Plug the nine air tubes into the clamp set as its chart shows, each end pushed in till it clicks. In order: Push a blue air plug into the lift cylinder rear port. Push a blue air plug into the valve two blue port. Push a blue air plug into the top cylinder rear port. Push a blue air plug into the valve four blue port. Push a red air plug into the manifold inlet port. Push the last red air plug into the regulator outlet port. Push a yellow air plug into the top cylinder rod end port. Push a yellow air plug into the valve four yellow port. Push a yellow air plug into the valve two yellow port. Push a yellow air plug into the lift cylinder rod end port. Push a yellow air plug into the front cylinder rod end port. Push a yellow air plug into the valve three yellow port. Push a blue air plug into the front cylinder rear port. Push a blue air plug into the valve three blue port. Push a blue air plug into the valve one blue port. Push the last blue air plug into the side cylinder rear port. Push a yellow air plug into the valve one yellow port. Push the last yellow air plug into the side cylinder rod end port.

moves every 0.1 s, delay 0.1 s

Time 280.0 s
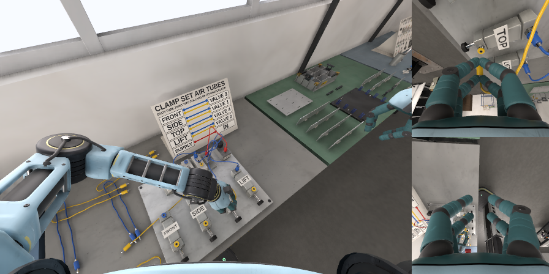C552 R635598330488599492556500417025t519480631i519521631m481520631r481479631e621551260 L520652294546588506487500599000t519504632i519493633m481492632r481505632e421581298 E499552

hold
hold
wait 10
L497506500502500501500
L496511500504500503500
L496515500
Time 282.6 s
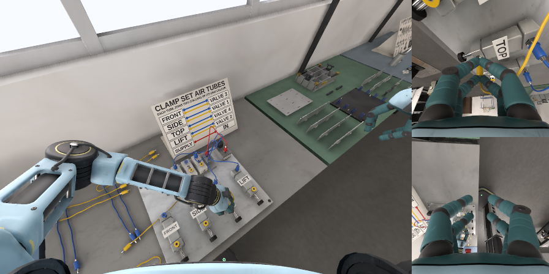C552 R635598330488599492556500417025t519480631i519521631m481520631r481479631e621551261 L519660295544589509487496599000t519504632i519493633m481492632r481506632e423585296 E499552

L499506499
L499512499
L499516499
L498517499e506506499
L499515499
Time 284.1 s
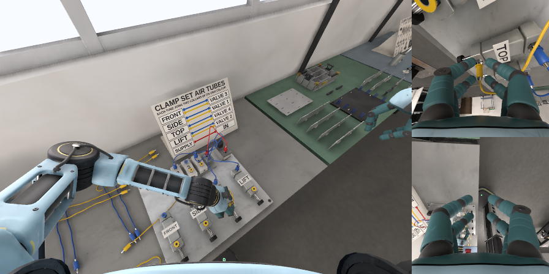C552 R635598330488599492556500417025t519480631i519521631m481520631r481479631e621551260 L519662295544589509487497599017t519517631i519484631m481482631r481517631e423586296 E499552

Lm500501500
hold
hold
L495486498t500502500i500498500m500498500r500502501
L489473496500500501500m500498500
L477458492499497507500r500503501e486473508
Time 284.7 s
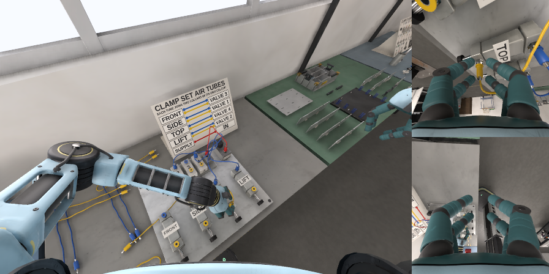C552 R635598330488599492556500417025t519480631i519521631m481520631r481479631e621551260 L519662295544589509487497599018t519517631i519483631m481483631r481518631e423586296 E499552

L466452487497494513500t500502500i500497500m500498500r500503500e486467509
L457456484495490521500t500502500i500498500e493466511
L452466481493488526500r500501499e500471510
L447475479491487529500
L441481477490487530500
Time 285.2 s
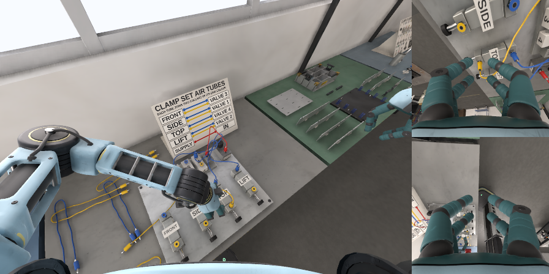C552 R635598330488599492556500417025t519480631i519521631m481520631r481479631e621551261 L503644290522597508476497597025t519520631i519480631m481480631r481521631e418573300 E499552

L433487475489487531500
L426492473488486531500
L422498472486486530500
L421503472485486529500e475494490
L421509472484486528500
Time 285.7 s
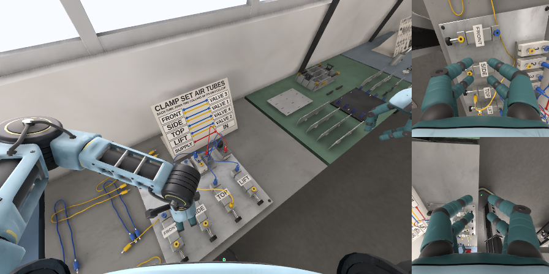C552 R635598330488599492556500417025t519480631i519521631m481520631r481479631e621551260 L474640280481598493459499591025t519521631i519480631m481480631r481521631e410569298 E499552

L424515473483486528500
L429521475482485528500
L434526478481485527500
L443530481480486526500
L451534484480486524500
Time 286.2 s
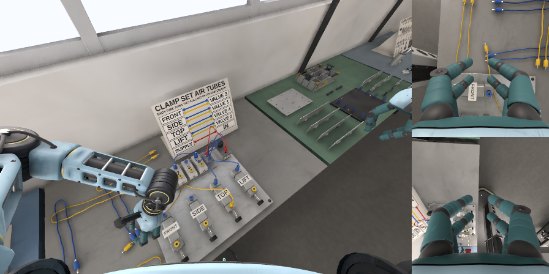C552 R635598330488599492556500417025t519480631i519521631m481520631r481479631e621551261 L446646271453582467443500582025t519521631i519480631m481480631r481521631e402570293 E499552

L460539487482488521500
L468542490486490516500
L478540493491494510500
L487534496
L494522497
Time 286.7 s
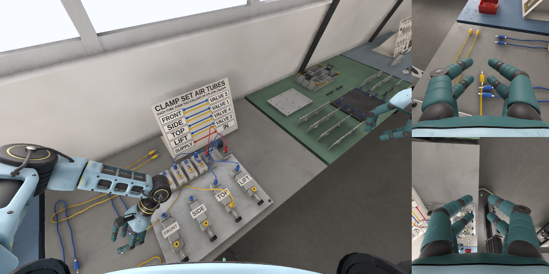C552 R635598330488599492556500417025t519480631i519521631m481520631r481479631e621551260 L430661266441555441430500571025t519521631i519480631m481480631r481521631e404581290 E499552

hold
hold
hold
hold
L496504497502501498500
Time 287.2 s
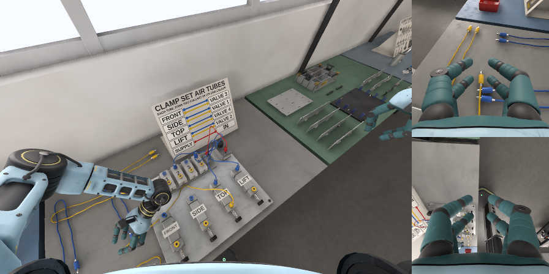C552 R635598330488599492556500417025t519480631i519521631m481520631r481479631e621551261 L428667265441554441429500571025t519521631i519480631m481480631r481521631e406584290 E499552

L494509494504502497500
L491514490505503495500
L489517488506504494500
L491521491
L494523495
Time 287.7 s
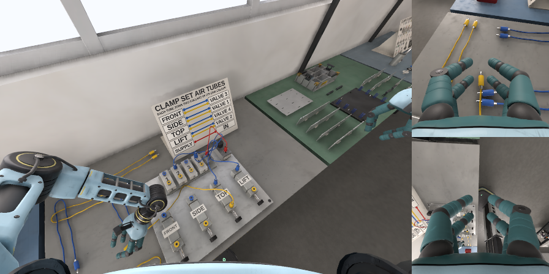C552 R635598330488599492556500417025t519480631i519521631m481520631r481479631e621551261 L425672263442561446432500573025t519521631i519480631m481480631r481521631e403585288 E499552

L498522498
L500518499501500499500
L500512498e502510495
L501508497e499509493
L505504492
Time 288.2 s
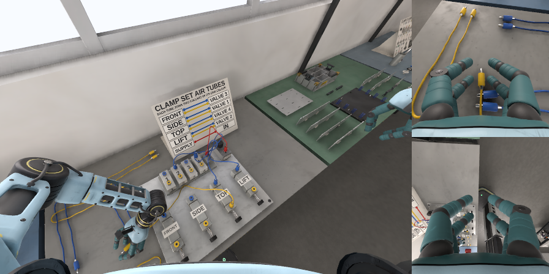C552 R635598330488599492556500417025t519480631i519521631m481520631r481479631e621551260 L425679262442562447432500574025t519521631i519480631m481480631r481521631e405588287 E499552

L509501488
L512500485
L513500485
L511500488
L507500492
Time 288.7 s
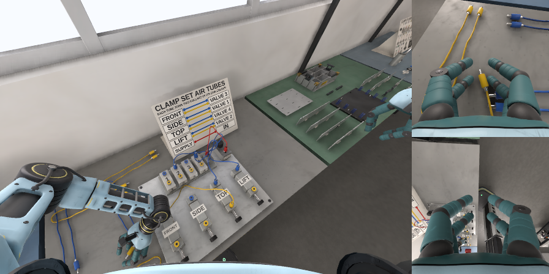C552 R635598330488599492556500417025t519480631i519521631m481520631r481479631e621551261 L429680258442562447433500574025t519521631i519480631m481480631r481521631e406592285 E499552

L502497496
L499495500
L501492505
L504491509
L505493508
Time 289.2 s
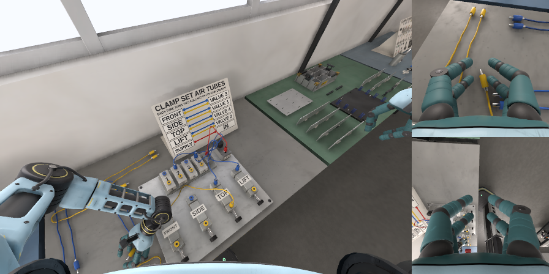C552 R635598330488599492556500417025t519480631i519521631m481520631r481479631e621551261 L431678257442562447432500574025t519521631i519480631m481480631r481521631e407592285 E499552

hold
hold
hold
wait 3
L499501499
hold
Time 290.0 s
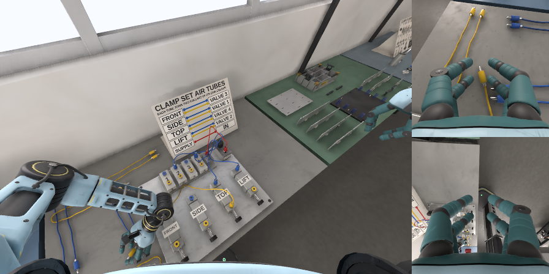C552 R635598330488599492556500417025t519480631i519521631m481520631r481479631e621551261 L432677259442562447432500574025t519521631i519480631m481480631r481521631e407591286 E499552

hold
hold
L495502499495493505500r500499500
L492504499490487509500
L493507500489485510500
L496508500491489507500
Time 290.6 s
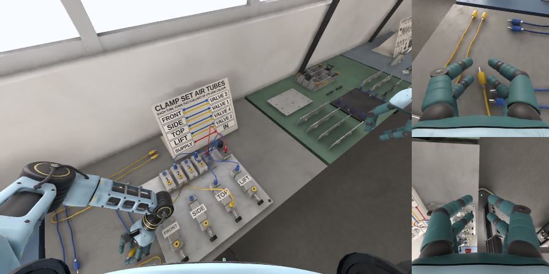C552 R635598330488599492556500417025t519480631i519521631m481520631r481479631e621551261 L431677259444555439426500568025t519521631i519480631m481480631r481520631e409593286 E499552

L498507500
L499505499t500495500i500506500m500505500r500496500
hold
Lt500495500m500505500r500496500
Lt500495500i500506500m500505500r500496500
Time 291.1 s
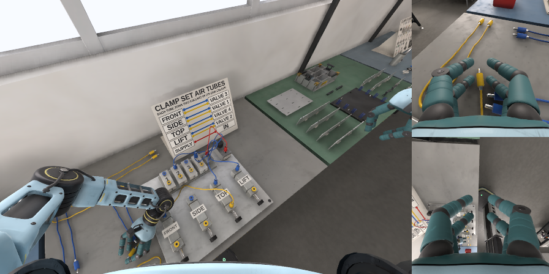C552 R635598330488599492556500417025t519480631i519521631m481520631r481479631e621551261 L430680259446548431422500562017t519516631i519484631m481483631r481517631e411595285 E499552

Lt500495500i500506500m500505500r500496500
Lt500495500i500506500m500505500r500496500
Lt500495500i500506500m500502500r500498500
Lt500495500i500506500m500500499r500501500
Lt500495500i500505500
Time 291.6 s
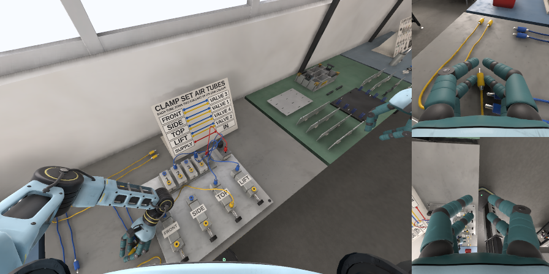C552 R635598330488599492556500417025t519480631i519521631m481520631r481479631e621551261 L430680259446549432422500562002t519509631i519491631m481487632r481515631e411595285 E499552

Lt500499499i500502499m500503499r500498499
Lt500497498i500506497m500508498r500492498
L496499496t500498498i500505497m500507498r500493498
L493498493t500495498i500508496m500510497r500490497
L488498488t500498499i500504498m500506498r500495498
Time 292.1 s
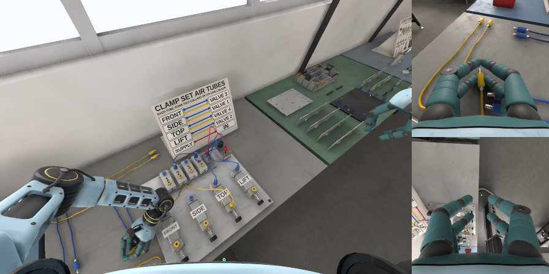C552 R635598330488599492556500417025t519480631i519521631m481520631r481479631e621551261 L430680259446549432422500562000t519507630i519494631m481488631r481514631e411595285 E499552

L485499485
L485500485m500505498
L487500487i500503498
Lt500501500i500499499m500502499r500497499
Lt500507501i500492501m500497500r500501500
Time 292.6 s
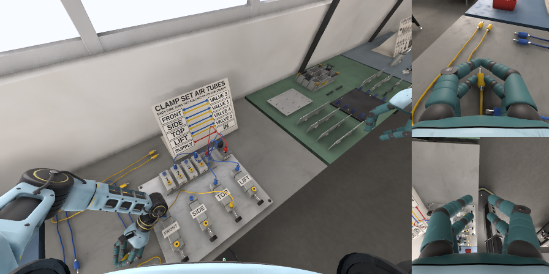C552 R635598330488599492556500417025t519480631i519521631m481520631r481479631e622551261 L425679254446549432422500562000t519507630i519494630m481488631r481514631e406594283 E499552

L499500498t500511501i500488501m500494500r500504500
Li500489501m500494500r500504500
Lr500504500
Lr500502500
hold
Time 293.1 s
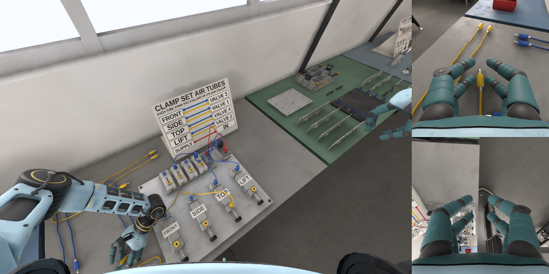C552 R635598330488599492556500417025t519480631i519521631m481520631r481479631e621551261 L424679253446549432422500562019t519518631i519483631m481482631r481518631e405594282 E499552

L500500500
L502499503
L504498506
L506498508
L505499508
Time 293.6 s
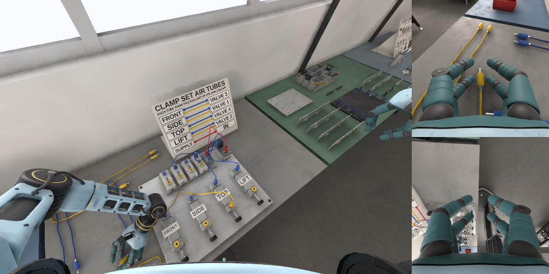C552 R635598330488599492556500417025t519480631i519521631m481520631r481479631e621551261 L425679254446549432422500562021t519518631i519482631m481481631r481519631e406594283 E499552

L503500505
L501500502
hold
hold
L501502502499497501500t500499500i500502500m500501500r500499500
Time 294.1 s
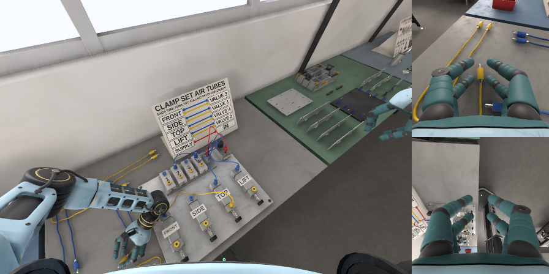C552 R635598330488599492556500417025t519480631i519521631m481520631r481479631e621551261 L427679256446549432422500562021t519518631i519482631m481481631r481519631e407594284 E499552

L502504504499495502500i500501500m500502500r500498500
L502505504499495502500
L500505502t500499500r500499500
L499503500
hold
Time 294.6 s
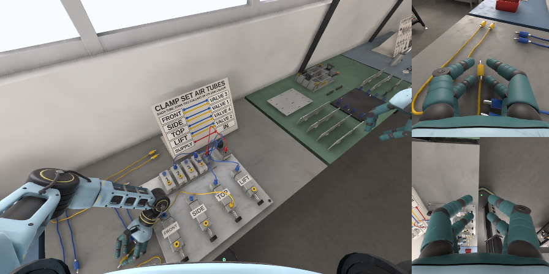C552 R635598330488599492556500417025t519480631i519521631m481520631r481479631e621551261 L427680257448546428419500558018t519517631i519483631m481483631r481517631e409595284 E499552

hold
hold
Lt500494500i500506500m500505500r500495500
hold
Lt500494500i500506500
Lt500494500i500506500m500506500r500495500
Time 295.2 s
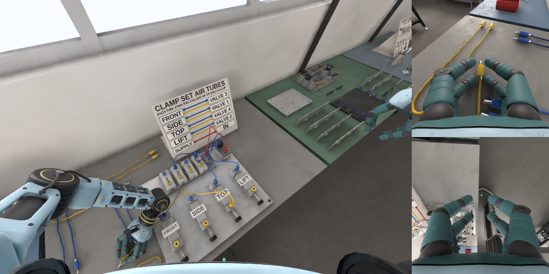C552 R635598330488599492556500417025t519480631i519521631m481520631r481479631e621551261 L427680258448546428419500558011t519513631i519486631m481484632r481515631e409595284 E499552

Lt500494500i500506500m500507499r500495500
Lt500494500i500506500m500507499r500495500
Lt500494500i500506500m500508499r500495500
Lt500494500i500506500m500508499r500495500
Lt500494499i500507499m500508499r500495500
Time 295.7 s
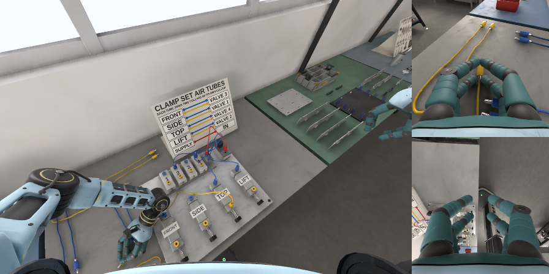C552 R635598330488599492556500417025t519480631i519521631m481520631r481479631e621551261 L427680258448547428419500558000t519505632i519492632m481486632r481507631e408595284 E499552

Lm500509499r500495500
L497502499i500508498r500495500
L497498499m500510498
L497492499m500511498r500495499
L497484499m500509497r500496498
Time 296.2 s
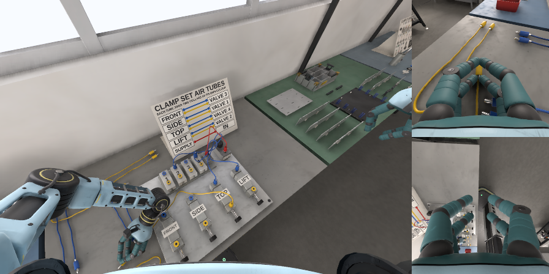C552 R635598330488599492556500417025t519480631i519521631m481520631r481479631e621551261 L427679258448547428419500558000t519505633i519493634m481488634r481505633e408595284 E499552

L499477499t500492497i500513495m500512495r500490496
L500481499t500487494i500519491m500519491r500483492
Lt500483491i500526485m500525486r500477487
Lt500483490i500526484m500526485r500476486
Lt500483491i500526485m500526486
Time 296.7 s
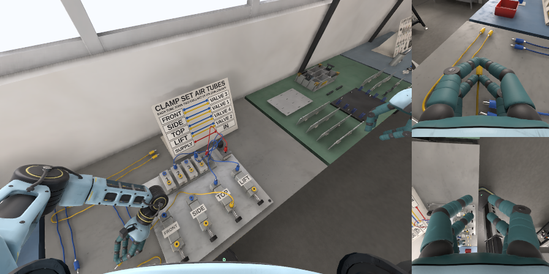C552 R635598330488599492556500417025t519480631i519521631m481520631r481479631e621551261 L428673258448547429419499558000t519504633i519493634m481489634r481505633e405591284 E499552

L498500499t500485492i500524486m500523488r500480488
Lt500489495i500518491m500516492r500486493
Lt500491496i500515493m500513494r500489495
hold
hold
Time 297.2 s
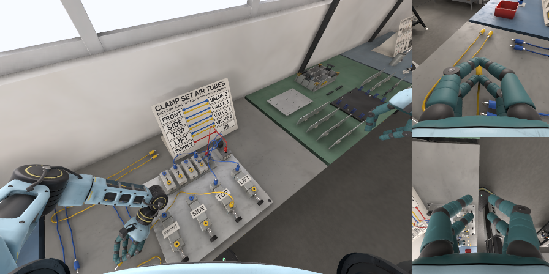C552 R635598330488599492556500417025t519480631i519521631m481520631r481479631e621551261 L427673257448547428419499558000t519504633i519493634m481490633r481504632e405591284 E499552

hold
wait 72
L499492499
L500481500
L502463502
L504448505501501499500
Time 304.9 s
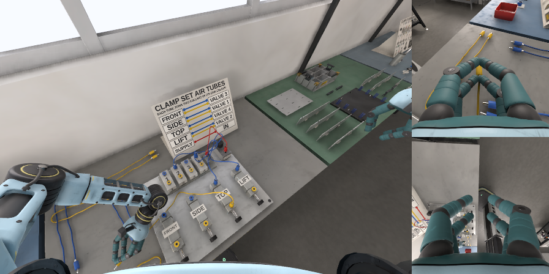C552 R635598330488599492556500417025t519480631i519521631m481520631r481479631e621551261 L427669258448547429419499558000t519504633i519493634m481490633r481504632e404590284 E499552

L510443513505503496500
L516445521510505493500
L522454528514507489500
L525463532517509486500
L528471536518510484500
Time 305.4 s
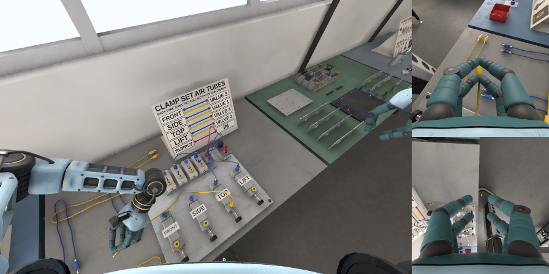C552 R635598330488599492556500417025t519480631i519521631m481520631r481479631e621551261 L434648265449560438422499563000t519504633i519493634m481490633r481504632e397578286 E499552

L531476541519510483500e504477512
L534479546518510482500
L537482549518510482500
L539485552517509482500
L540488553517509482500
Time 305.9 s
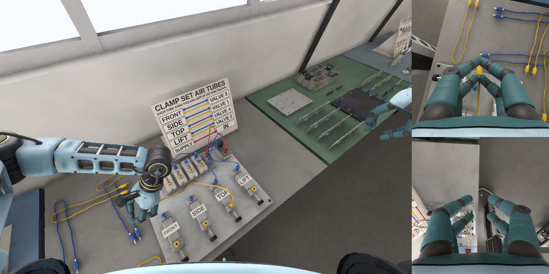C552 R635598330488599492556500417025t519480631i519521631m481520631r481479631e621551261 L450639286462586466433500575000t519504633i519493634m481490633r481504632e399568291 E499552

L540491553516509481500
L540493554516509481500
L539495554515509480500
L539497554515510479500
L538499553515510478500
